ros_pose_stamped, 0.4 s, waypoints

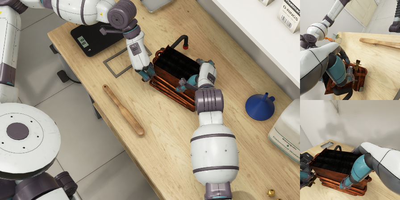R 768 -21 157, -15 54 -83, 95 32 4, 113, tips 27 -5 154, 33 132 153, 7 125 155. L 669 103 144, 35 -14 -93, 38 93 0, 6, tips 24 -39 134, 26 -77 135, 9 -54 93. Camera 265 -552 1464, 23 37 -90, 82 -57 -3
right_pose: {position: {x: 0.7678, y: -0.0211, z: 0.1568}, orientation: {x: -0.554, y: -0.779, z: -0.186, w: 0.227}}
right_gripper: {position: 0.1134}
right_thumb: {thumb_x: 0.0266, thumb_y: -0.0052, thumb_z: 0.1540}
right_index: {index_x: 0.0334, index_y: 0.1320, index_z: 0.1529}
right_middle: {middle_x: 0.0069, middle_y: 0.1254, middle_z: 0.1547}
left_pose: {position: {x: 0.6694, y: 0.1026, z: 0.1440}, orientation: {x: 0.188, y: 0.963, z: -0.036, w: 0.189}}
left_gripper: {position: 0.0061}
left_thumb: {thumb_x: 0.0239, thumb_y: -0.0393, thumb_z: 0.1335}
left_index: {index_x: 0.0263, index_y: -0.0774, index_z: 0.1350}
left_middle: {middle_x: 0.0088, middle_y: -0.0543, middle_z: 0.0931}

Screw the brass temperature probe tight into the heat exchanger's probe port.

right_pose: {position: {x: 0.7675, y: -0.0191, z: 0.1310}, orientation: {x: -0.554, y: -0.776, z: -0.171, w: 0.249}}
right_gripper: {position: 0.0990}
right_thumb: {thumb_x: 0.0230, thumb_y: 0.0250, thumb_z: 0.1570}
right_index: {index_x: 0.0293, index_y: 0.1067, index_z: 0.1590}
right_middle: {middle_x: 0.0064, middle_y: 0.1153, middle_z: 0.1556}
left_pose: {position: {x: 0.6734, y: 0.1027, z: 0.1330}, orientation: {x: 0.188, y: 0.963, z: -0.037, w: 0.188}}
left_gripper: {position: 0.0064}
left_thumb: {thumb_x: 0.0235, thumb_y: -0.0393, thumb_z: 0.1332}
left_index: {index_x: 0.0259, index_y: -0.0775, index_z: 0.1350}
left_middle: {middle_x: 0.0088, middle_y: -0.0543, middle_z: 0.0932}
